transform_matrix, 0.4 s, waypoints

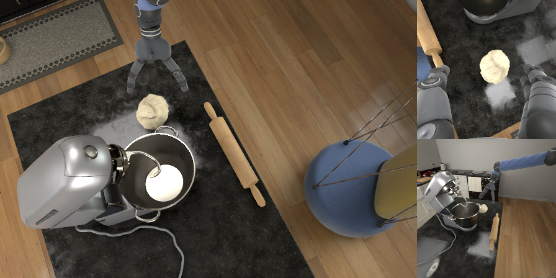R 968 192 149, -13 45 -88, 95 31 2, 152, tips 0 -92 177, 15 90 178, -15 90 178. Camera 583 663 1186, 14 -31 -94, -94 -33 -4
matrix: -0.280 0.951 -0.129 0.968 0.836 0.308 0.453 0.192 0.471 0.019 -0.882 0.149; gripper: 0.152; thumb: 0.000 -0.092 0.177; index: 0.015 0.090 0.178; middle: -0.015 0.090 0.178

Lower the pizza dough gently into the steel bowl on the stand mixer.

matrix: -0.199 0.972 -0.122 0.992 0.842 0.234 0.486 0.187 0.501 -0.006 -0.866 0.131
